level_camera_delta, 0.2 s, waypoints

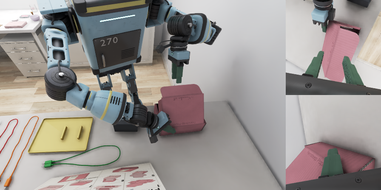R 149 625 340, 77 63 1, -61 75 -24, 0. L 151 416 480, 6 93 -36, -16 36 92, 44. Base. Camera 693, 1 74 67, 100 -1 0

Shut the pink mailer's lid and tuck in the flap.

R500500500 L502530489499500499500 B500500500
